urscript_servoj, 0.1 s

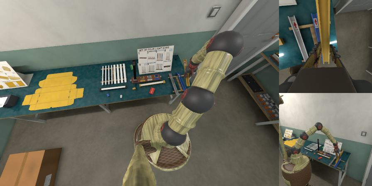R joints 36 37 14 94 -21 24 -9, 550 -424 891, 8 -25 -97, -14 -96 23, 29. Torso joints 256. Base. Head -9 64. Camera 39 177 1726, 43 -6 -90, -15 -99 0
servoj([0.6238, 0.6373, 0.2518, 1.6353, -0.3718, 0.4221, -0.1655])
rq_move(199)
set_torso([0.256])
set_base([0.000, 0.000, 0.0000])
set_head([-0.1509, 1.1206])

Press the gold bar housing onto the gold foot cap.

servoj([0.5658, 0.5166, 0.3133, 1.7568, -0.3799, 0.2160, -0.0632])
rq_move(218)
set_base([0.000, 0.000, 0.0001])
